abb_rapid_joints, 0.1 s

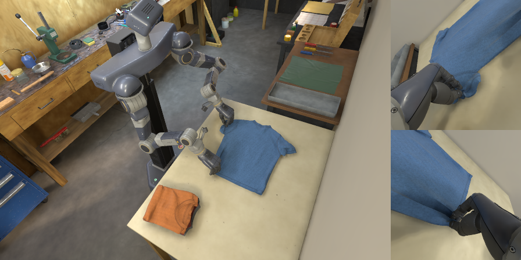R joints 21 7 -27 110 -1 -78 6, 469 -176 816, 2 0 -100, 100 0 2, 0, tips 15 37 125, 22 51 126, 5 51 125, -12 47 122, -28 49 109. L joints 60 50 -114 123 9 -82 70, 389 126 818, 2 0 -100, -100 -1 -2, 0, tips 15 -39 125, 22 -52 126, 3 -48 126, -13 -47 122, -27 -49 109. Torso joints 548. Base. Camera 811 -729 1859, -41 53 -75, 85 51 -10
T_ROB_R: MoveAbsJ [21.3,6.8,-27.2,110.5,-1.2,-78.4,6.5], vmax, fine, tool0;
T_ROB_R: g_MoveTo 0.0;
T_ROB_R: Set_thumb [15.0,36.9,124.8];
T_ROB_R: Set_index [21.5,51.2,125.9];
T_ROB_R: Set_middle [5.3,51.1,125.2];
T_ROB_R: Set_ring [-12.3,46.7,121.9];
T_ROB_R: Set_little [-27.8,48.6,109.2];
T_ROB_L: MoveAbsJ [60.3,49.6,-113.8,123.0,8.9,-82.1,70.5], vmax, fine, tool0;
T_ROB_L: g_MoveTo 0.0;
T_ROB_L: Set_thumb [15.1,-39.1,124.7];
T_ROB_L: Set_index [22.0,-51.7,126.1];
T_ROB_L: Set_middle [2.6,-48.1,125.5];
T_ROB_L: Set_ring [-12.6,-46.8,121.8];
T_ROB_L: Set_little [-27.2,-49.3,109.3];
Set_torso [548.5];
Set_base [0.0,0.0,0.0];

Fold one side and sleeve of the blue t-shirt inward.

T_ROB_R: MoveAbsJ [20.9,8.5,-27.3,109.6,-0.7,-80.6,7.1], vmax, fine, tool0;
T_ROB_R: Set_thumb [20.4,78.7,101.4];
T_ROB_R: Set_index [18.2,26.9,113.5];
T_ROB_R: Set_middle [5.0,39.8,118.7];
T_ROB_R: Set_ring [-12.3,47.4,121.9];
T_ROB_R: Set_little [-27.7,49.3,109.2];
T_ROB_L: MoveAbsJ [58.5,50.2,-109.6,123.1,12.6,-84.1,68.6], vmax, fine, tool0;
T_ROB_L: Set_thumb [21.0,-79.7,100.9];
T_ROB_L: Set_index [18.0,-26.4,112.8];
T_ROB_L: Set_middle [5.6,-35.9,118.5];
T_ROB_L: Set_ring [-12.6,-47.4,121.8];
T_ROB_L: Set_little [-27.1,-50.0,109.3];
Set_base [-0.1,0.0,0.0];
